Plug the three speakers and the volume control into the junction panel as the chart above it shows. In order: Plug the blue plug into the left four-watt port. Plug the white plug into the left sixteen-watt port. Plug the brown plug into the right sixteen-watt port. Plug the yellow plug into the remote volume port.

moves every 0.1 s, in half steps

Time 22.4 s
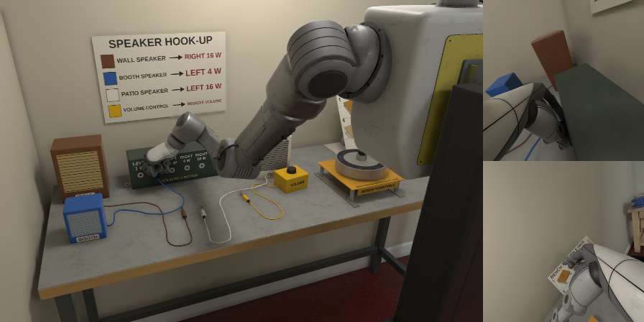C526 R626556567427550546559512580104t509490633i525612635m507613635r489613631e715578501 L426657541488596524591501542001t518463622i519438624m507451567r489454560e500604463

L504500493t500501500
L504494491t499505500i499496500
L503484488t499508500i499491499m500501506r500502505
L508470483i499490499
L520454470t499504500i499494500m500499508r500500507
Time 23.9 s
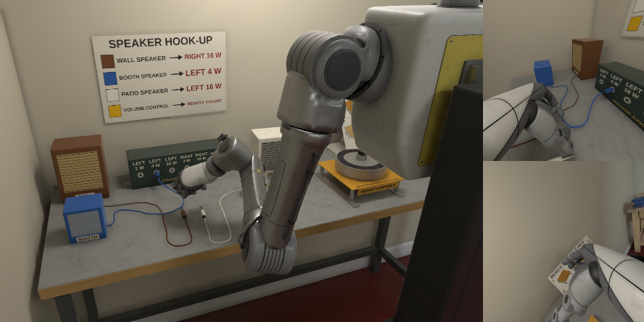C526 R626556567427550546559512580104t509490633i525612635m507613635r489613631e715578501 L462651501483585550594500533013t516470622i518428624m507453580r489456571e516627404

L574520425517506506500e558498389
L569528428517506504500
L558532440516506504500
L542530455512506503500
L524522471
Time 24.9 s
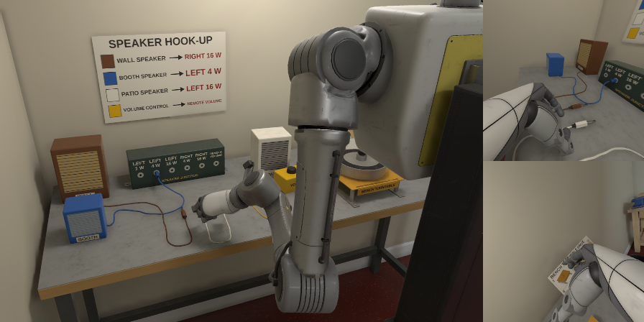C526 R627556567427550546559512580104t509490633i525612635m507613635r489613631e715578501 L478658485482577561596500528013t516470622i518428624m507453580r489456571e531624376

L487500519484500496500e474510541
L481502528479500493500e469514558
L477504534475500492500e468514571
L477508536471500491500e468510579
L479512534471500491500e470508579
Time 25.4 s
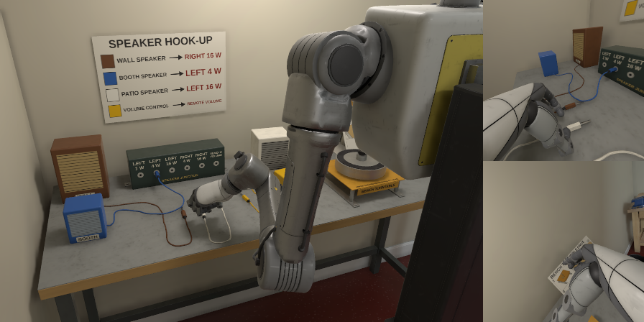C526 R626556567427550546559512580104t509490633i525612635m507613635r489613631e715578501 L473660494488589543596500527013t516470622i518428624m507453580r489456571e524627392

L484516525473500491500e475504568
L490520516479500493500e481502553
L494524507486500497500
L498526501492500498500t500498500i500502500
L498520500t501495500i501505500
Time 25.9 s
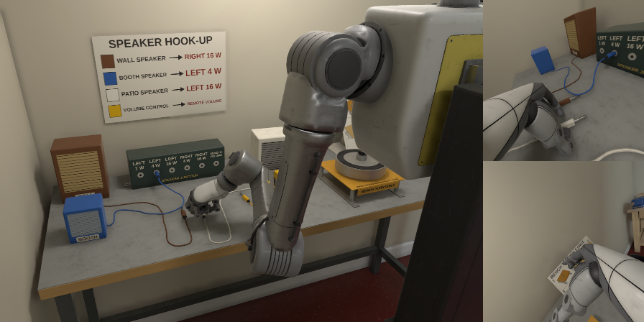C526 R627556567427550546559512580104t509490633i525612635m507613635r489613631e715578501 L471667497491595530596500527012t516469622i518429624m507453580r489456571e520628403

L499512498
L499506498t501495500i501505500
L500502498t501495500i500505500
L500500498t501495500i500505500
L500502498t501495500i501505500
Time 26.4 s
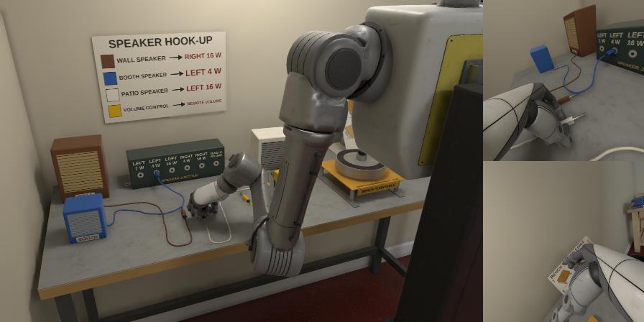C526 R627556567427550546559512580104t509490633i525612635m507613635r489613631e715578501 L471668497491595530596500527001t518462622i519437624m507453580r489456571e520628403

L499502498t501495500i501505500
L499502498t500499500i500501500
Lt501488495i502511494m500500499r500500499
Lt502477489i504521486m500500496r500500497
Lt504469483i506528480
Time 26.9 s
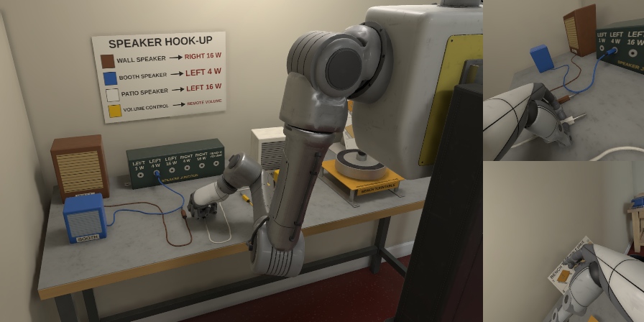C526 R627556567427550546559512580104t509490633i525612635m507613635r489613631e715578501 L471669497491595530596500527000t518460623i520439624m507453577r489456569e520628403

Lt504470483m500500497r500500497
L499496498t504471485i506527482m500500497r500500497
L498484500t503476488i505522486m500500497r500500497
L495470503t502481491i503517490m500500497r500500497
L486452513t502485493i503514493m500500497r500499497
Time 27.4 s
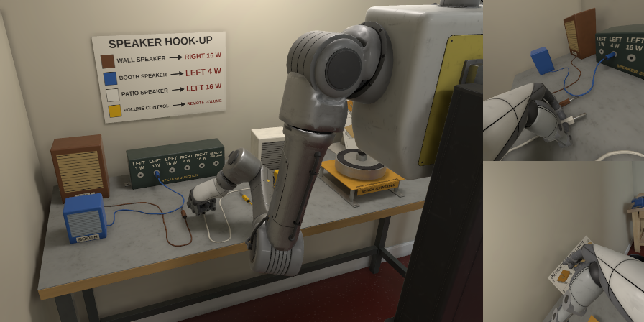C526 R627556567427550546559512580104t509490633i525612635m507613635r489613631e715578501 L471665498492595530596500527000t518460623i520439624m507453573r489456565e520628404

L475442527500498500500t502485493m500500497r500499497e474496541
L456452547502494500500t502485493m500500497r500499497e462492563
L439472563502492500500e458486580
L433486572500492500500t502485493m500499498r500499498e458482589
L433494574500492500500t502482491i501517490m500499498e460478587
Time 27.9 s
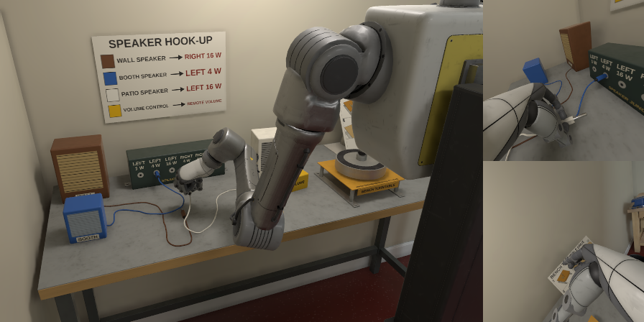C526 R626556567427550546559512580104t509490633i525612635m507613635r489613631e715578501 L457656513490595529595500533000t518460623i521439624m507452569r489455561e511625421

L434498575502492500500t503479490i502520488r500498499e462472588
L441500574502492500500t504476488i503523486e467466587
L450500568501494502500t504473485i503525483e472466580
L463502559501496502500t505470483i506527481e480470567
L478502540t505469482i507528480
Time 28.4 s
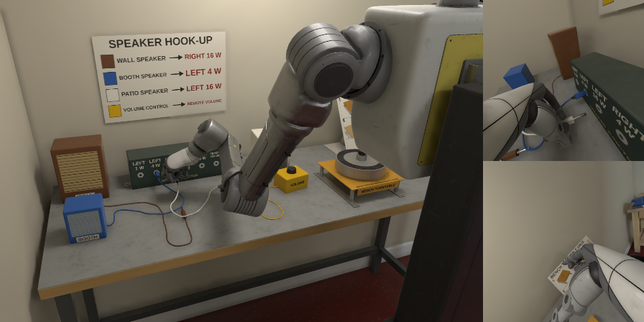C526 R626556567427550546559512580104t509490633i525612635m507613635r489613631e716578501 L444657532488595529593500538000t518460623i519439624m507452568r489453560e503617442

L488500522t505469482
L496500507502500500500t505469482
Lt505469482
L499500498t505469482
Lt505469482
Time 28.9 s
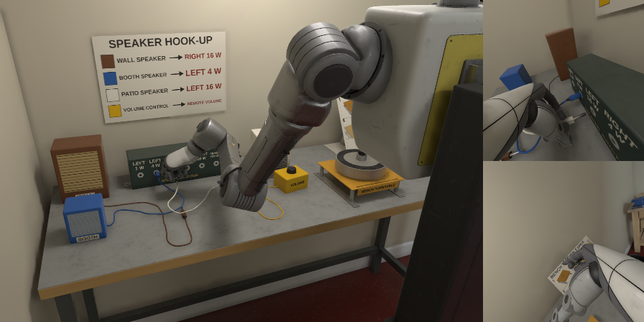C526 R627556567427550546559512580104t509490633i525612635m507613635r489613631e716578501 L443657534487595530593500538000t518460623i519439624m507452568r489453560e503615445

Lt505469482
Lt505469482
Lt505469482
Lt505469482
L500498498t505469482
L499498506502500500500t505469482
L495496513504502501500t505469481
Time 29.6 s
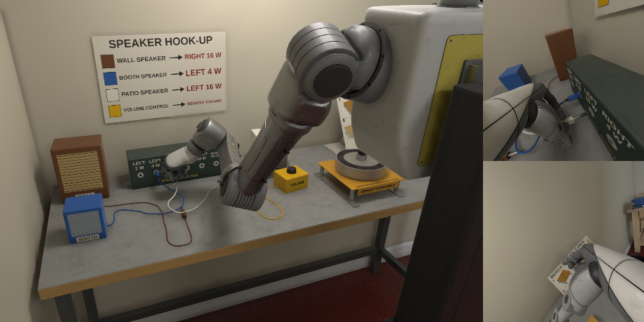C526 R627556567427550546559512580104t509490633i525612635m507613635r489613631e716578501 L443657536487594531593500538000t518460623i519439624m507452568r489453560e503615446

L494498515504504501500t505469481
L493500511504502501500t505469482
L494500509t505469482
L494498509t505469482
L495496511t505469482
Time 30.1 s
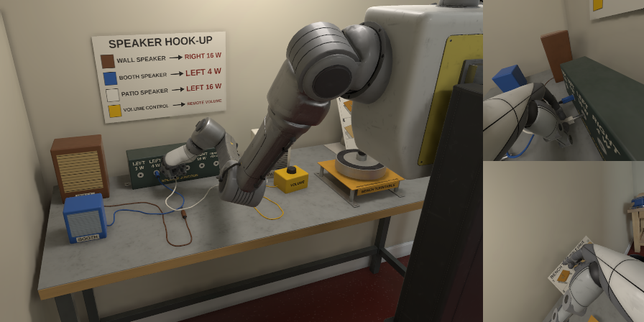C526 R626556567427550546559512580104t509490633i525612635m507613635r489613631e716578501 L441657539487594533593500536000t518460623i519439624m507452568r489453560e502614448

L493498511t505469482
L493498511t505469482
L493498513t505469482
L492498515t505469482
L492498515t505469482
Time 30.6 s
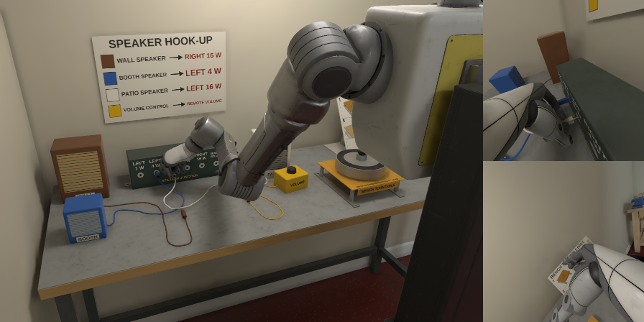C526 R627556567427550546559512580104t509490633i525612635m507613635r489613631e716578501 L440657542487594533593500537000t518460623i519439624m507452568r489453560e501612452

L492498517t505469482
L491498518t505469482i506527481
L491500518t505469482
L492500517t505469482
L493498513t504469483i507528480
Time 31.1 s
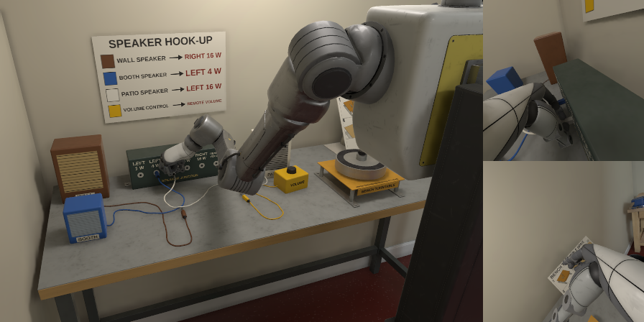C526 R627555566427550546559512580104t509490633i525612635m507613635r489613631e715578501 L439657545487594532593500537000t518460623i519439624m507452568r489453560e501609456

L493498513502502500500t504469483
Lt504469483
Lt504469483
Lt503476488i505522486
L494498509t501491497i502508496
L496498507t500501500i500499500
